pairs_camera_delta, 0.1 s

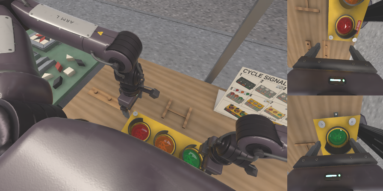R 240 253 510, 0 53 85, -46 75 -47, 98. L -43 42 541, 0 53 85, -46 75 -47, 98. Base. Camera 744, 0 -53 -85

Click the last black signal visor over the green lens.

R: position x=+26 y=-26 z=-32 rotation rx=-0.1 ry=+0.0 rz=+0.0 | L: position x=+0 y=+0 z=+0 | base forward=+0 left=+0 turn_left=+0.0
